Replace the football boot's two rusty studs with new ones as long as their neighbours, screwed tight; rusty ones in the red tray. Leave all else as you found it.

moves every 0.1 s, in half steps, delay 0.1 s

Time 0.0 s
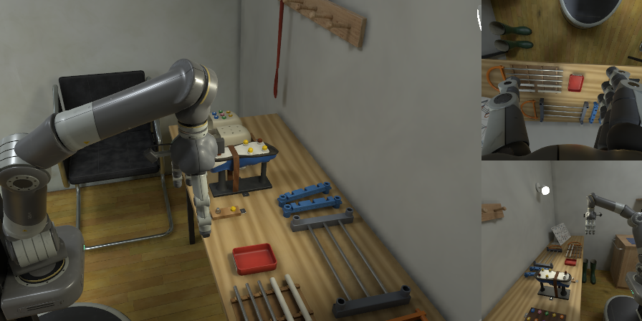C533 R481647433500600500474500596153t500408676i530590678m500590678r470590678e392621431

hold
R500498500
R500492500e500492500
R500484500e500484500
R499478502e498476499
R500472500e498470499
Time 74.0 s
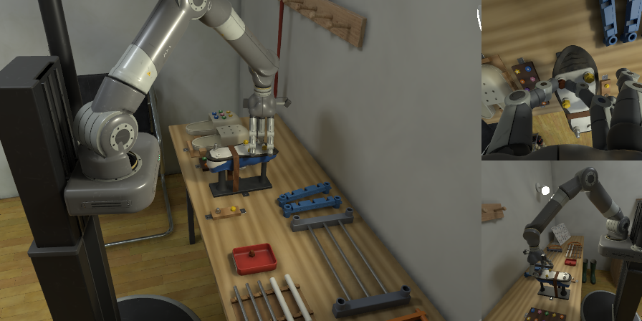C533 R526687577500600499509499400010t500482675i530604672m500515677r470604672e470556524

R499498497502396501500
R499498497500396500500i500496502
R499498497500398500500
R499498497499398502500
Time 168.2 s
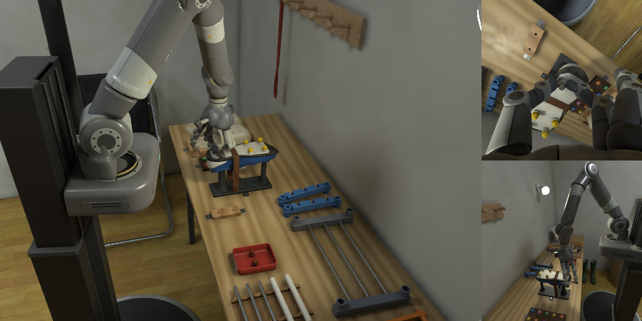C533 R489687554500600501429500571016t500480675i530602673m500518678r470599674e475542491

R500498500500402500500i500515490r500518489
R500500500500396500500i500516489r500519488
R500502500500396500500t500498501i500514489r500515489
R500500500500396500500i500509493r500510492
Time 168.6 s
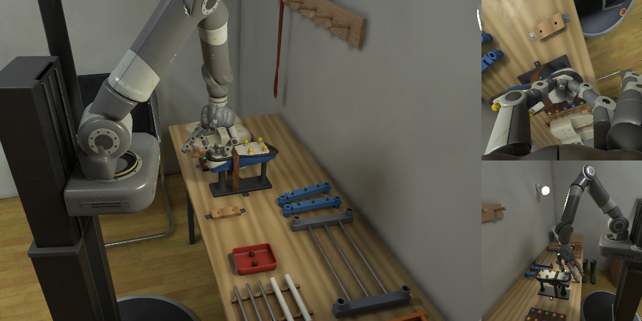C533 R489686554500600500401500510024t500476675i530614665m500523678r470614666e480545488

R500500500500396500500i500506495r500506495
R498500499500396500500t500499500m500501500r500504497
R500500500500396500500i500501499r500502498
R501500498500400500500t500501500i500501499e537530472
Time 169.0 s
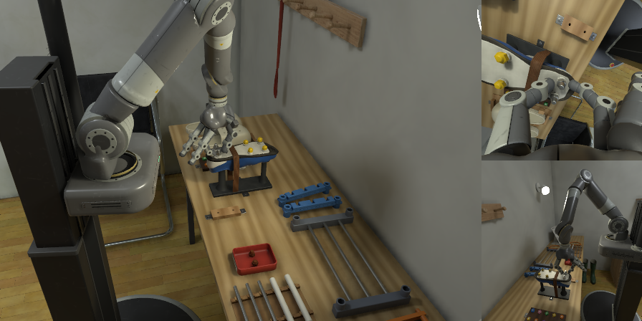C533 R489686554500600500424500435026t500474676i530624658m500523678r470624658e486549483

R500502500500426500500t500505500m500496500e539534473
R500504500500464500500
R500504500500488500500t500505500
Rt500505500m500496500
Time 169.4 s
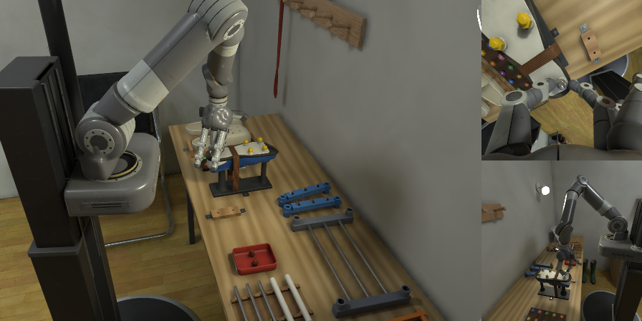C533 R489687554500600500470500405021t500477676i530624657m500521678r470620661e493554479

Rt500505500m500496500
Rt500500501m500496500
R498500499500500500500t500499500m500496500
Rt500507498i500499501m500492497
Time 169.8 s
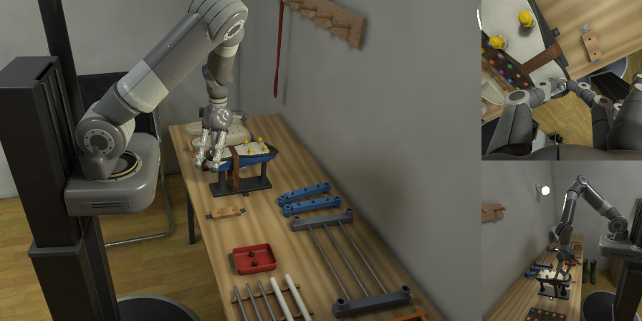C533 R489687554500600500471500404015t500480676i530624657m500518678r470620661e493554479

R500500500t500518492i500494505m500477489r500501499
R500500500500526500500t500528487i500493506m500464480r500497502
R500500500500568500500t500528486i500492506m500462478r500494505
R500498500500592500500i500492506m500462478r500493505e466470526
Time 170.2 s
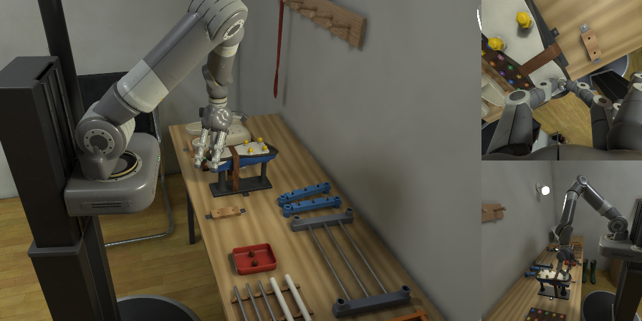C533 R489687554500600500464500407011t500482676i530620661m500516677r470618663e492554479

R500498500500600500500t500527486i500492506r500495503
R500498500500602500500i500492505r500496503
R501498498500602500500i500492505r500494504
R501498498500602500500i500492505r500493504
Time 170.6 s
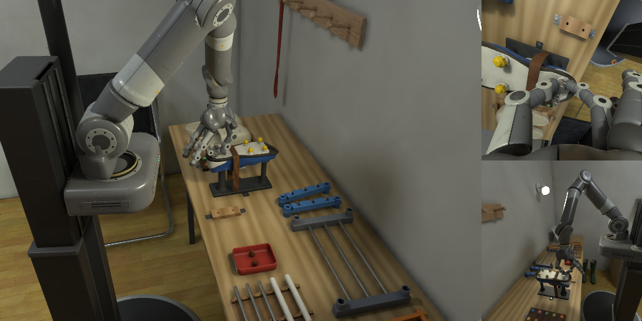C533 R489687554500600500410500457010t500482675i530611667m500516677r470610669e486549484

R498498499500604500500i500492505r500497502
R500498500500608500500i500492505r500498501
R500498500500608500500i500492504r500497501
R500498500500594500500r500498501
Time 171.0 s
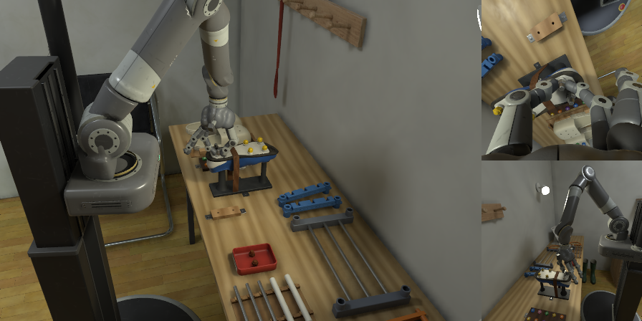C533 R489687554500600500407500536010t500483675i530602673m500516677r470605672e480545489

R500498500500550500500r500498501
Rt500518492m500473487r500499501
Rt500504499i500502499m500493498r500499500
R500498500501496498500t500499500m500501500r500501500
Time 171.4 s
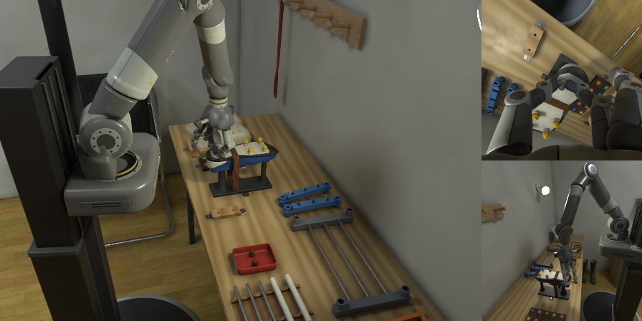C533 R489687554499600500431499572010t500482675i530596676m500516677r470602673e476543491

R501496498t500498500m500502500r500501499
R501496498498486499500t500497499m500503499
R500496500498446499500t500495499i500504498m500504499r500502498
R500498500500410500500t500494500i500514492m500505500r500512492
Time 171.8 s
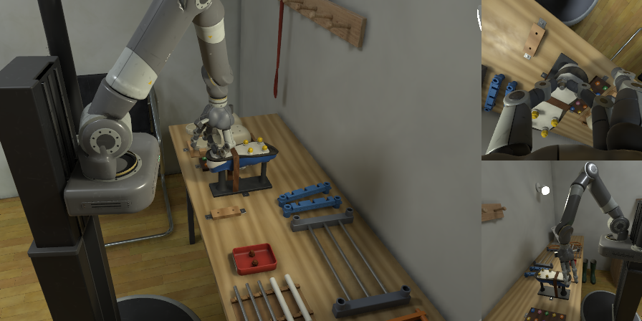C533 R489687554500600500427500568016t500480676i530598675m500519678r470602673e476543491

R499500497500396500500i500516490r500516489
R501500498500396500500i500516489r500516489
R500500500500396500500i500514490r500512491
R500500500500396500500i500510492r500507494
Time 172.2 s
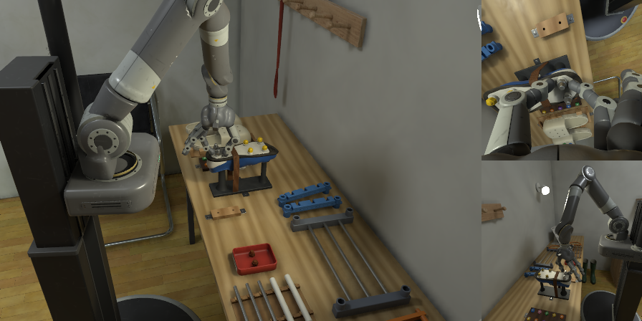C533 R489687554500600500400500500025t500475675i530613666m500523677r470617664e482546486

R500500500500398500500i500507494r500503497
R500500500500400500500r500502498
R500500500500402500500r500505496e530524481
R500500500500408500500t500503500m500497500r500504496e547540467
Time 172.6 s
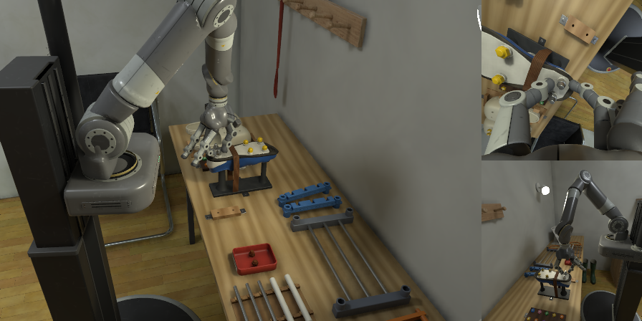C533 R489687554500600500430500428026t500474675i530623658m500524678r470621661e487550482

R500502500500440500500t500504500m500496500e541536474
R500506500500476500500i500501500
R497504501500494500500t500504500m500496500
Rt500504500m500496500
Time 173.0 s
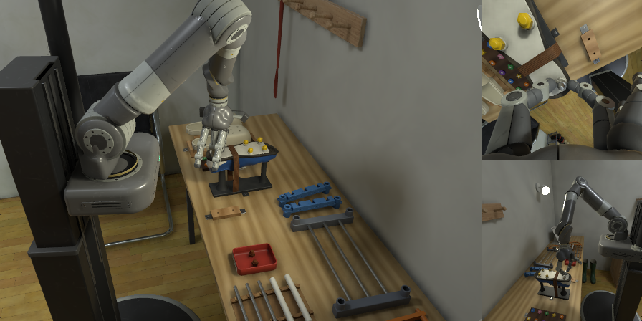C533 R489687554500600500471500404020t500477675i530624657m500520678r470624657e495556477

R501500498500500500500t500504500
Rt500504500m500496500
Rt500499500m500496500
R500500500500508500500t500509497i500498502m500486495r500497503
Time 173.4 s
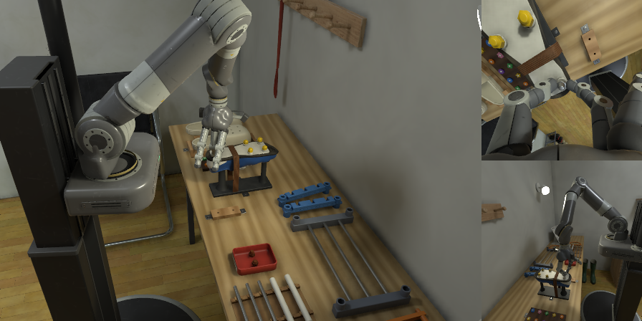C533 R489687554500600500471500404015t500480676i530625657m500517678r470624657e495556478

R500500500500542500500t500519492i500495505m500472486r500494505e483484513
R500500500500580500500t500528486i500492506m500461477r500493506
R500500500500596500500i500492507r500492506e455462533
R500498500500600500500t500527486i500492506m500461477r500492506e447458539
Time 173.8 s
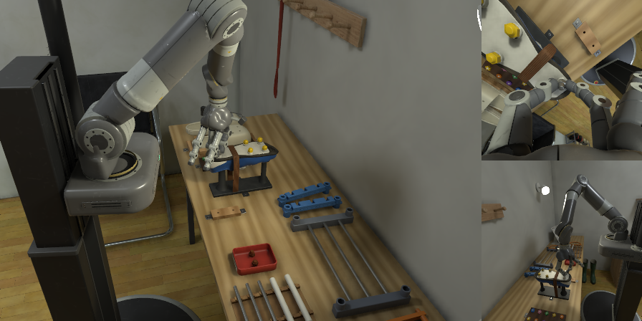C533 R489687554500600500442500418011t500482675i530620661m500515677r470620661e492553480

R500498500500604500500t500527487i500492506r500492506
R501498498500602500500i500492506r500492505
R501498498500602500500i500497502r500492505
R500498500500606500500t500526487r500492505
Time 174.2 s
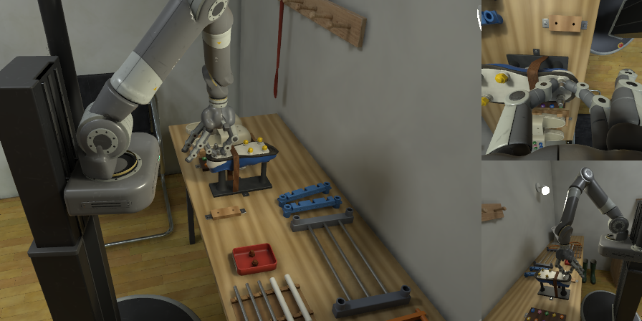C533 R489687554500600500401500484010t500482675i530608670m500515677r470611667e483546487

R500498500500608500500r500492505
R501498498500606500500i500499501r500492505
R501498498498578499500i500497501r500492504
R501498498498534499500t500525488m500463479
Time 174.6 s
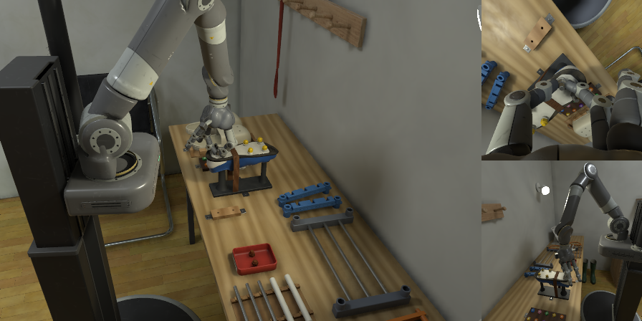C533 R489687554499600500421499561010t500482675i530608670m500515677r470602673e476543491

R501498498501504498500t500512495i500499500m500481492r500500499
R501498498501496498500t500499500i500503498m500499500r500504498
R501498498500496500500t500498500i500502500m500501500r500505498
R500496500500496500500t500497500m500502500
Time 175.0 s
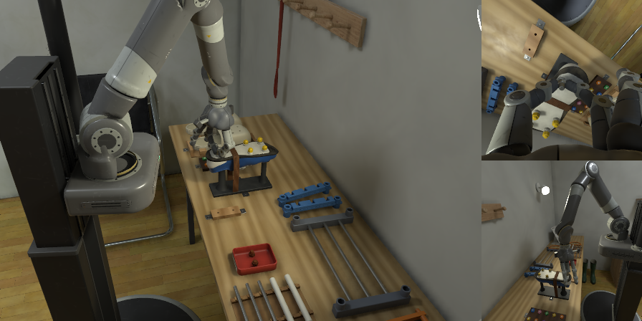C533 R489687554500600500431500572012t500482675i530606671m500516678r470598674e475542492

R500496500500470500500t500497500i500501500m500503500
R498496499500428500500t500494500i500506496m500505500r500508495
R501498498500402500500i500509494m500505500r500515490
R501500498500396500500i500507495r500516489
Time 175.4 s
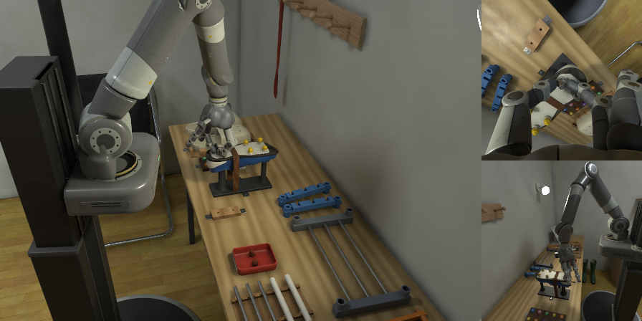C533 R489687554500600500414500550019t500478675i530609670m500520678r470603673e477543490

R500500500500396500500i500505496r500515489
R499500502500396500500i500505496r500510492
R500500500500396500500i500505496r500507495
R500500500500396500500i500505496
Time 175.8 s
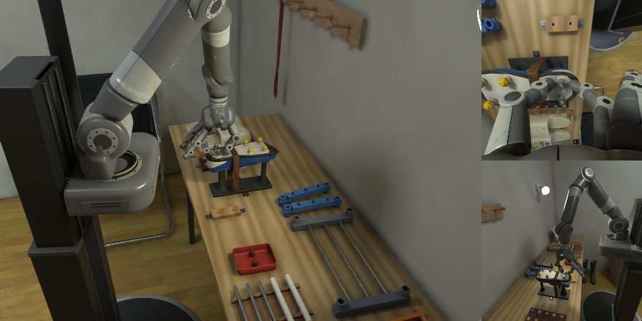C533 R489687554500600500404500472026t500474675i530615665m500523678r470621660e483546485

R500500500500396500500i500505496r500502498
R500500500500400500500i500505496e533526477
R500502500500422500500t500504500i500506495m500495500e537532472
R500504500500458500500
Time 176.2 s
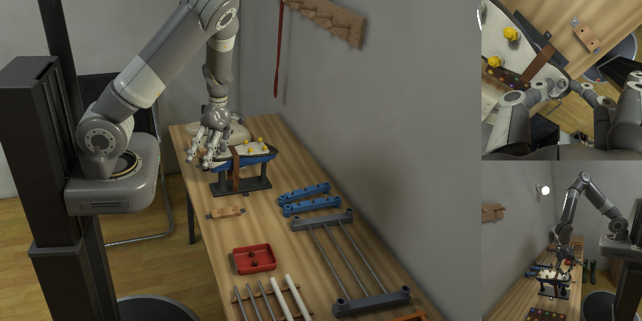C533 R489686554500600500453500412027t500474675i530620661m500524678r470624657e489551481

R500504500500486500500
Rt500504500m500495500
Rt500504500m500495500
Rm500495500
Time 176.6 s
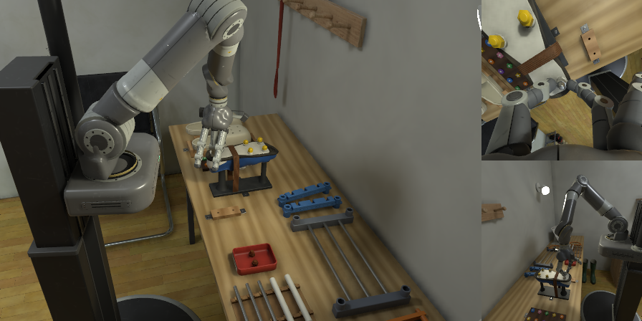C533 R489687554500600500471500404018t500478675i530625657m500519678r470624657e492554479

Rt500499501m500499500
Rt500510496i500498502m500483493r500497503
Rt500520491i500494505m500469483r500494505
R500500500500522500500t500527487i500492506m500460476r500493506
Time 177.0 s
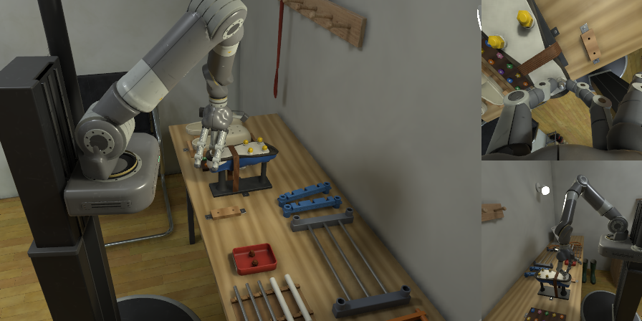C533 R489687554500600500471499404011t500480675i530623658m500515678r470622659e492554479

R500500500501562498500i500492506r500492506
R500500500501590498500i500492506m500461477r500492506e469472523
R500498500500600500500i500492505r500492506e461468527
R500498500500602500500i500492505r500492505
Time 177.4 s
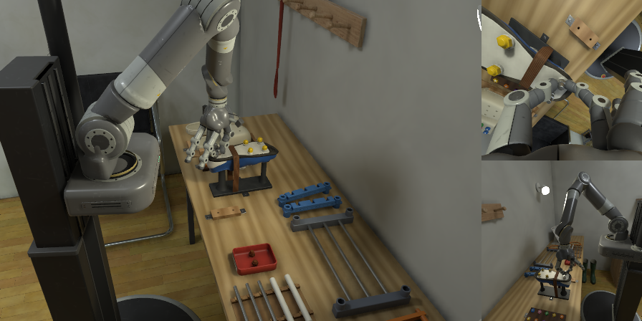C533 R489687554500600500421500438010t500481675i530613666m500514677r470613666e487549484

R500498500500602500500i500492505r500492505
R501498498500602500500i500492505r500492505
R501498498500604500500i500492505r500492505
R501498498500606500500i500492504r500492505
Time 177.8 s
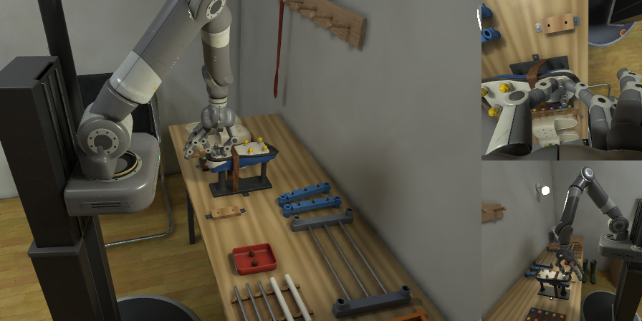C533 R489687554500600500400500503010t500481675i530605671m500515677r470605671e482546487

R501498498500608500500i500492504r500492504
R501498498501598498500
R501498498501556498500
R501498498500516500500t500518492m500471486
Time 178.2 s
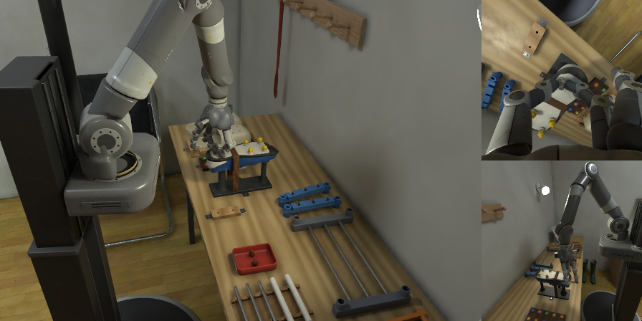C533 R489687554500600501429500571010t500481675i530596675m500515677r470597676e476543491

Rt500505498i500501499m500491497r500501500
R501498498498496499500t500499500i500502499m500501500r500502499
R501498498t500498500m500502500
R501496498500488500500t500497500m500502500
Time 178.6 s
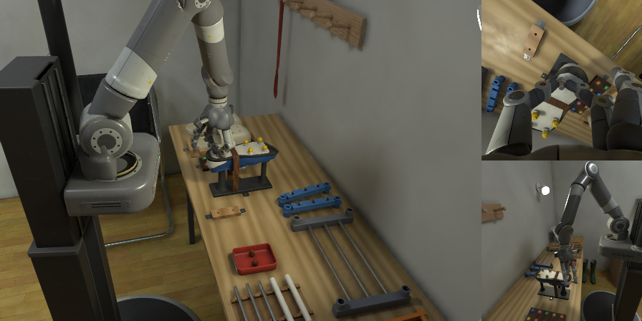C533 R489687554500600500430500572014t500480675i530597675m500517678r470597675e475543492

R501496498500450500500t500496500i500502499m500504500r500502499
R499498497500412500500t500494500i500514492m500506499r500514492
R500498500500396500500t500496500i500519488m500506499r500519489
R500500500500394500500i500519488m500504500r500519488
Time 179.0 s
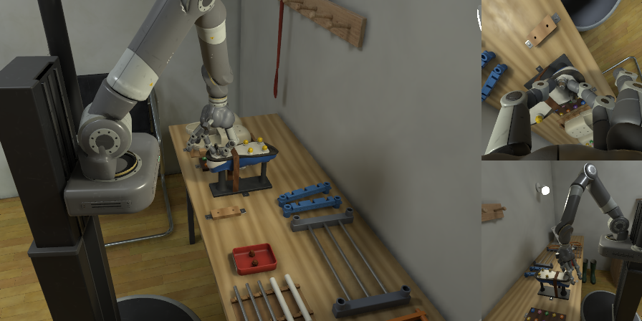C533 R489687554500600500405500532023t500476675i530604671m500522678r470604672e478544489

R499500502500396500500t500499501i500515489m500501501r500514489
R500500500500396500500
R500500500500396500500i500506495r500505496
R500500500500396500500r500503497
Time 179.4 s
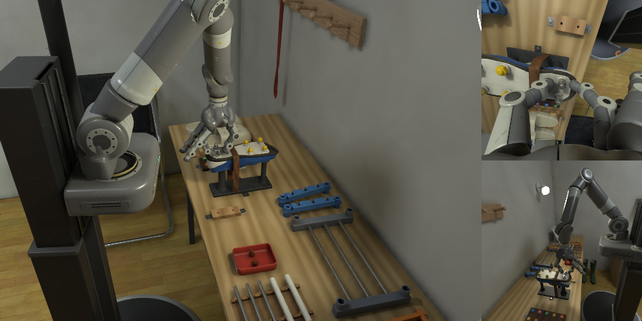C533 R489687554500600500412500453027t500474676i530622659m500524678r470618663e484547485

R500500500500398500500r500506494
R500500500500408500500t500505500i500501499m500495500e541532474
R500502500500440500500t500506500m500494500
R500506500500474500500
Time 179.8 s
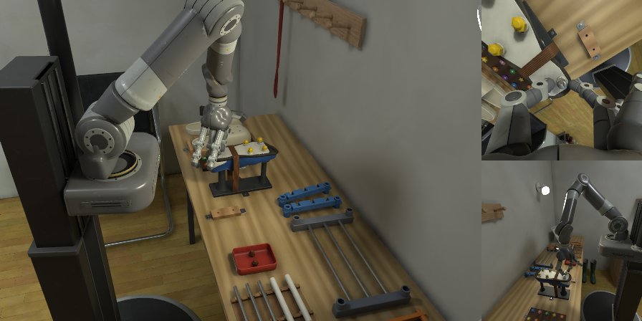C533 R489687554500600500465500406023t500476676i530624657m500522678r470619662e491552480

R497504501t500506500m500494500e507508498
Rt500506500m500494500
Rt500503500m500499500
Rt500510496i500497503m500484493r500504496
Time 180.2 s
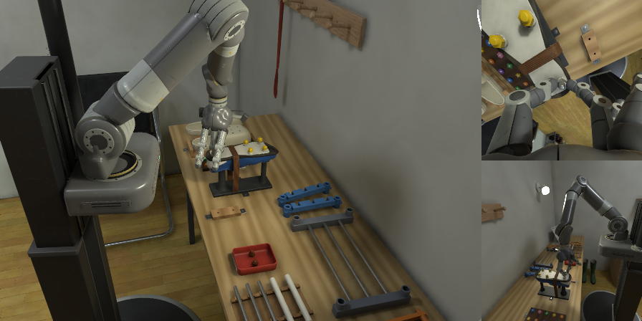C533 R489687554500600500471500404014t500480677i530625657m500517679r470619662e493555479

Rt500520490i500493506m500470484r500501499
R501500498500508500500t500528485i500493506m500459475r500497502
R501500498500542500500i500492506m500460476r500495504
R501498498500578500500t500527486i500492506m500460477r500495504e473476518
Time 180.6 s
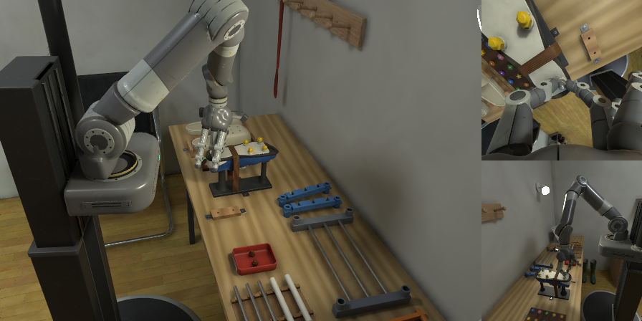C533 R489687554500600500465500406010t500482675i530619662m500515677r470614666e493555479

R501498498500598500500i500492506r500497502e459466528
R501498498500604500500i500492505r500498501
R499498497500604500500i500492505r500498501
R499498497500604500500i500492505r500497502
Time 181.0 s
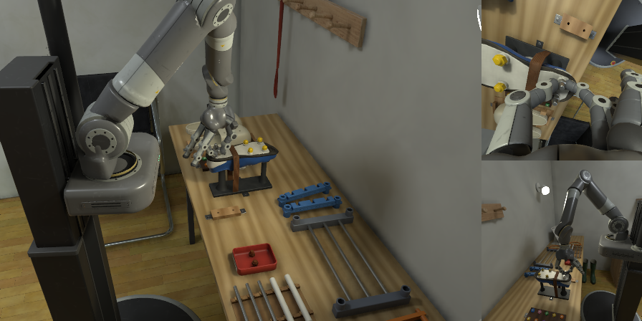C533 R489687554500600500407500464010t500483675i530608669m500516677r470609670e485548485

R499498497500604500500i500492505r500495503
R499498497500606500500i500492505r500495503
R499498497500608500500
R501498498500608500500r500497501
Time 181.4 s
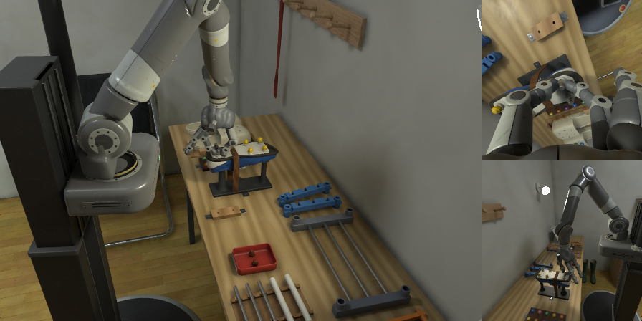C533 R489687554500600500410500543010t500483675i530599675m500516677r470604672e479544489

R499498497500580500500
R498498499500534500500t500525487m500461478r500497501
Rt500513495m500480492r500500501
R500498500498496499500t500499500m500500501r500502500
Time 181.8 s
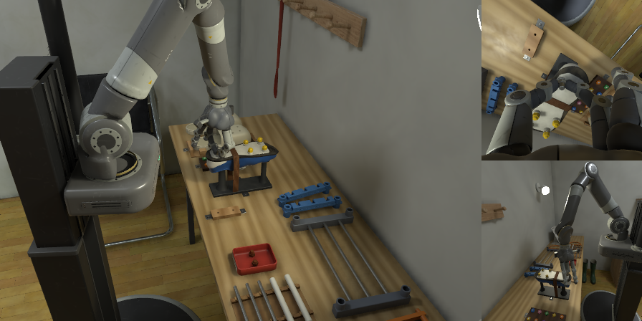C533 R489687554500600501431499573010t500483675i530598676m500516677r470601673e476543491

Rt500498500m500501500r500502499
R499496497500498500500t500497500m500502500
R501496498500470500500t500497499m500503499r500501499
R500496500500428500500t500494499i500509495m500506499r500508495
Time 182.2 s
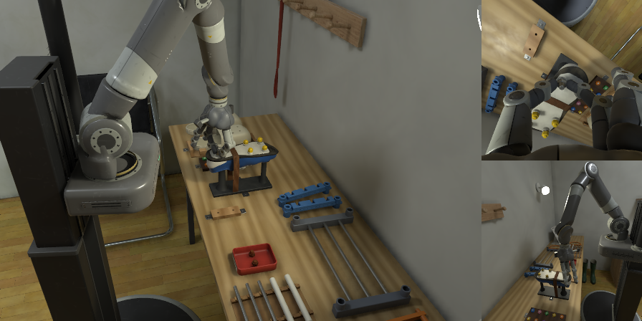C533 R489687554500600500427500569016t500480676i530598676m500519678r470603673e476543491

R500498500500404500500t500495500i500515491m500506500r500513491
R500500500500396500500i500515491m500504500r500516488
R500500500500394500500i500513491r500511491
R500500500500396500500i500510492r500510492
